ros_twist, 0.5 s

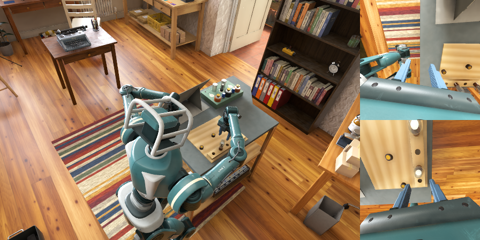R 551 30 174, -2 1 -100, 16 -99 -1, 49. L 321 271 208, 0 1 -100, 97 -23 0, 47. Base. Camera -319 -552 1282, 46 54 -70, 79 -61 5

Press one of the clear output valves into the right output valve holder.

right_twist: {linear: {x: 0.007, y: 0.005, z: -0.012}, angular: {x: 0.00, y: 0.00, z: 0.00}}
right_gripper: {position: 0.049}
left_twist: {linear: {x: 0.000, y: 0.000, z: 0.000}, angular: {x: 0.00, y: 0.00, z: 0.00}}
left_gripper: {position: 0.047}
cmd_vel: {linear: {x: 0.000, y: 0.000}, angular: {z: 0.000}}
